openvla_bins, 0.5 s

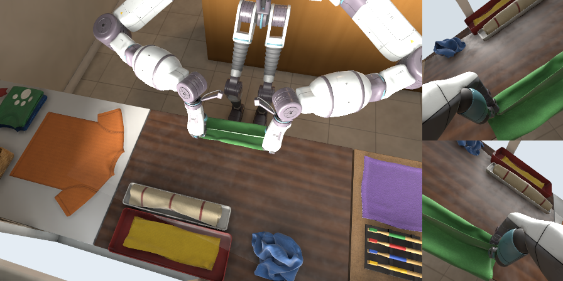R -33 -60 1142, 17 5 98, -21 98 -1, 0, tips 22 55 151, 29 70 155, 6 64 152. L 242 0 1095, 16 5 98, 20 -98 2, 0, tips 17 -56 151, 31 -59 154, 6 -66 157. Base. Camera 1812, -7 -45 -89

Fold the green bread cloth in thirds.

127 131 126 120 126 130 110 126 92 135 129 157 132 128 150 130 127 130 126 120 126 129 111 126 167 134 128 92 132 127 100 130 128 128 128
